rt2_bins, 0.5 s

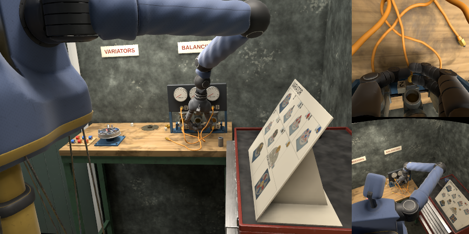R 815 -231 36, 12 20 -97, -26 95 16, 0, tips 0 -11 161, 15 5 161, -15 13 160. Base. Camera -548 -873 579, 83 47 -30, 47 -88 -7

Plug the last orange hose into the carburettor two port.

0 134 130 128 128 128 128 255 128 128 128 128 128 128 128 128 128 128 128 128
